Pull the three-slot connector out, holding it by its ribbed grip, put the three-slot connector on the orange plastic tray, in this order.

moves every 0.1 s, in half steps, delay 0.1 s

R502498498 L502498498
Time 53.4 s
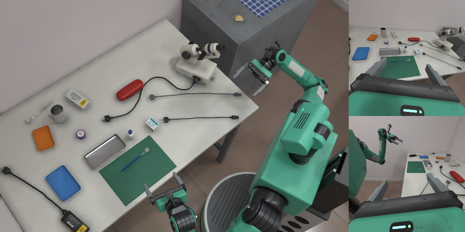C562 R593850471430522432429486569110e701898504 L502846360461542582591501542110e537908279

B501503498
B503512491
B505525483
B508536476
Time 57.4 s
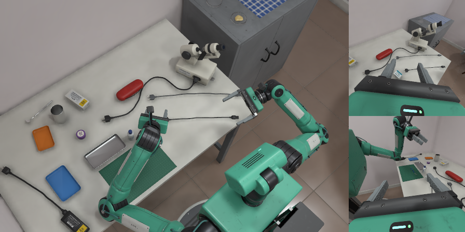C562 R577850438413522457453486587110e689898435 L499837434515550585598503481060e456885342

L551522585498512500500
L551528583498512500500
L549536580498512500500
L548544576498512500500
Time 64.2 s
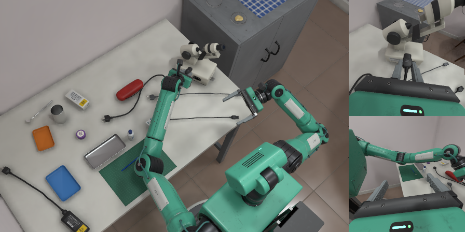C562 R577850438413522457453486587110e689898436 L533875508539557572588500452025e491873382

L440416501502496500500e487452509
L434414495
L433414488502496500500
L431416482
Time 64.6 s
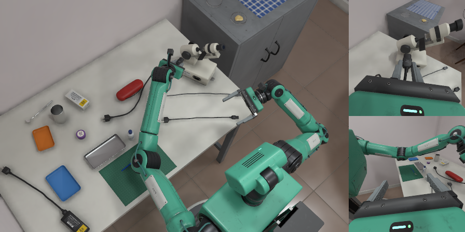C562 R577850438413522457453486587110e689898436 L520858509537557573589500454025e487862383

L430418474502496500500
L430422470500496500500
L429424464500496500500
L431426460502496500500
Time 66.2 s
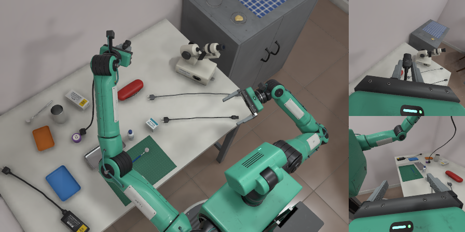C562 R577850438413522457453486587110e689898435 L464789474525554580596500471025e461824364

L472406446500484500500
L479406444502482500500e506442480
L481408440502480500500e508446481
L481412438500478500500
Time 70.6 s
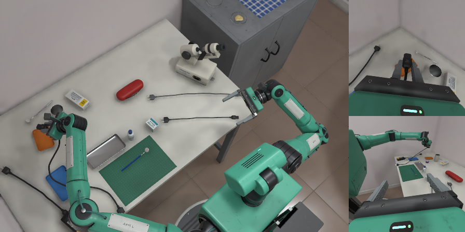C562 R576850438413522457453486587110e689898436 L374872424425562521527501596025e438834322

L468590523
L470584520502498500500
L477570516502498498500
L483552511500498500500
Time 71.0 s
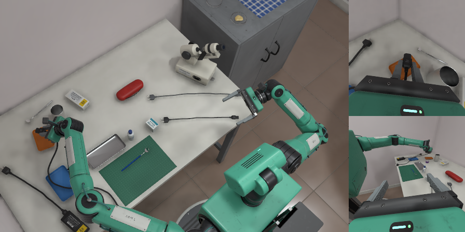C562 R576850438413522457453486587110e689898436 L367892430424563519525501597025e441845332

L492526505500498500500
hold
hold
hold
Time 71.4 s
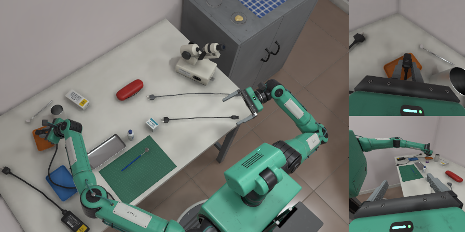C562 R576850438413522457453486587110e689898436 L364900431425563518523500597025e443849337

L494516500
L488534501
L490536501
L496528500
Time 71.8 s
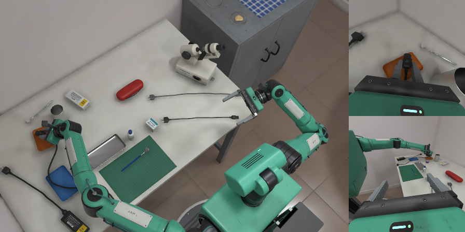C562 R577850438413522457453486587110e689898436 L363904432425563518523500597025e444851339

L498522498
L498520498500500500518
L500512498
L502502498
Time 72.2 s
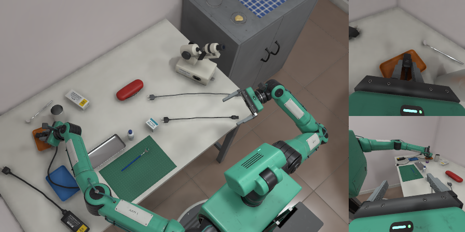C562 R577850438413522457453486587110e689898436 L362910432425563518523501597043e445855341

L502498498
hold
hold
L502472498
L504444496
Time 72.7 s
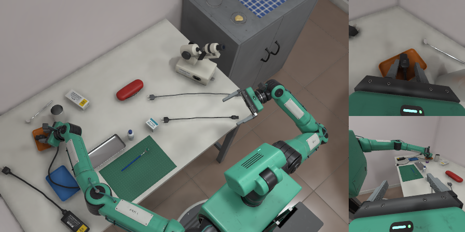C562 R576850438413522457453486587110e689898436 L362910432425563518523500597043e445855341

L513424493
L525414492e486454477
L533414491e486452475
L535422489e488456473
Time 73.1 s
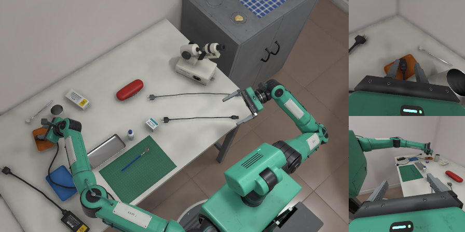C562 R576850438413522457453486587110e689898436 L366893431424563518524500597043e441844334

L529442490
L519458494
L510482497
L502492498
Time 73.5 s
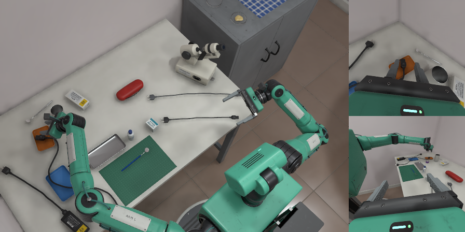C562 R577850438413522457453486587110e689898435 L371882430425563518524500597043e440839331

hold
hold
hold
hold
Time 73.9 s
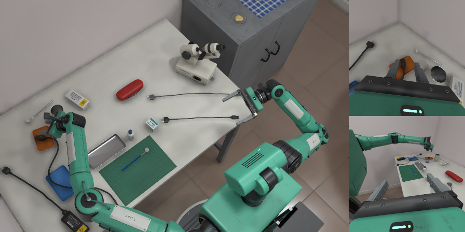C562 R576850438413522457453486587110e689898435 L371881430425563518523500597043e440839331

hold
hold
hold
hold
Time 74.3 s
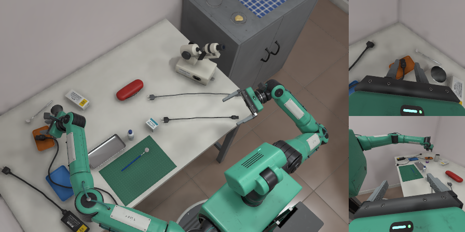C562 R576850438413522457453486587110e689898435 L371881430425563518523500597043e440839331

done
